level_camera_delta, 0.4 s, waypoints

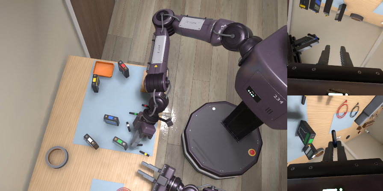R -40 1121 241, -47 65 -60, 22 -57 -79, 9. L -5 1136 142, -87 11 48, -44 26 -86, 26. Camera 1302, 0 93 37, 100 0 0

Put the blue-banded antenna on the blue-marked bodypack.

R486504462440540480491 L500500500
